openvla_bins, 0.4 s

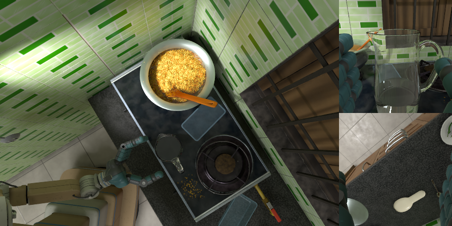R 144 846 1020, 1 10 99, 12 -99 10, 156, tips 0 -96 181, 43 93 184, 14 93 184, -14 93 184, -43 93 184. L -80 171 1197, 89 -45 -9, 44 89 -9, 124, tips 0 77 180, 43 -73 183, 14 -73 183, -14 -73 183, -43 -73 183. Camera 1369, -1 -10 -100

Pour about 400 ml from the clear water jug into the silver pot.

done
